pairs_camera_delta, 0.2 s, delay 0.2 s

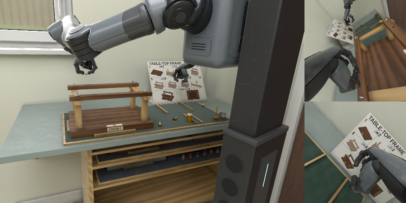R 176 -120 1332, -4 95 30, -59 -26 76, 13, tips 18 26 108, 26 67 109, 6 44 75, -13 40 66. L -320 -132 1035, -3 96 29, -77 16 -61, 6, tips 16 -29 108, 25 -59 109, 6 -45 65, -13 -42 58. Base. Camera 432, 4 -96 -29

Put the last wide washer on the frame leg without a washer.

R: position x=+0 y=+0 z=+0 grip=+1 thumb thumb_x=+0 thumb_y=+0 thumb_z=+0 index index_x=+0 index_y=+0 index_z=+0 middle middle_x=+0 middle_y=+0 middle_z=-1 ring ring_x=+0 ring_y=+0 ring_z=+0 | L: position x=-62 y=+25 z=+6 rotation rx=+0.3 ry=-5.0 rz=-1.1 grip=-6 thumb thumb_x=+1 thumb_y=-4 thumb_z=-1 index index_x=+0 index_y=+4 index_z=-1 middle middle_x=+0 middle_y=+0 middle_z=+0 ring ring_x=+0 ring_y=+1 ring_z=+1 | base forward=+0 left=+0 turn_left=+0.0
